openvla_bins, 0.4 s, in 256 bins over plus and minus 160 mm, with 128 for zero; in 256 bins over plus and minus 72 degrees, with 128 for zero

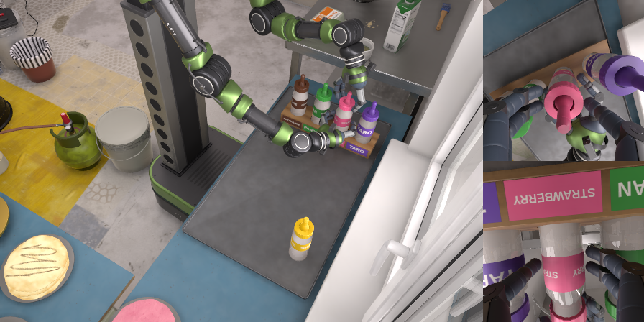R 350 -144 1413, 51 -54 67, -86 -41 32, 61, tips 0 -40 145, 12 38 147, -12 38 147. L 354 -199 1354, 0 61 79, 48 69 -54, 56, tips 0 37 145, 12 -36 147, -12 -36 147. Base. Camera 1137, -1 -61 -79

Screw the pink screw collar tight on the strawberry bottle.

128 127 128 128 128 128 71 128 140 125 128 120 126 128 119 126 128 128 129 128 129 129 64 128 125 128 128 131 128 128 130 128 128 128 128
